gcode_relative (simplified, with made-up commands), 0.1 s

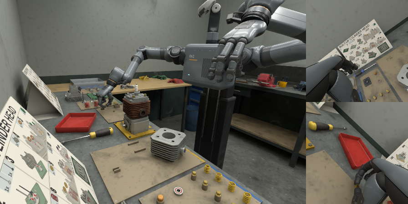R 572 -340 36, -1 0 -100, 100 8 -1, 0, tips 17 35 107, 25 55 109, 6 44 64, -14 43 56. L 540 371 326, 0 0 -100, -100 0 0, 96, tips 17 13 122, 29 -106 123, 6 -107 125, -18 -107 121. Base. Camera 976 585 379, -62 -73 -29, -77 64 4

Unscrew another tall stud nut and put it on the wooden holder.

T1 G91 G1 X0.5 Y0.2 Z-6.5
